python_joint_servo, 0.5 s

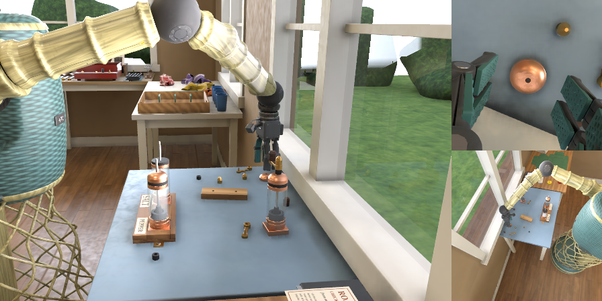R joints 111 -4 49 74 -52 -60 40, 803 189 866, -1 0 -100, -33 94 0, 70. Torso joints 613. Base. Camera 711 -1111 1310, -3 95 -30, 100 4 1
arm.servo_j([1.939, -0.067, 0.847, 1.288, -0.911, -1.043, 0.692])
arm.gripper.move(0.070)
torso.move(0.613)
base.move(0.000, 0.000, 0.000)

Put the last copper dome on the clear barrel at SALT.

arm.servo_j([1.923, -0.079, 0.844, 1.269, -0.921, -1.033, 0.695])
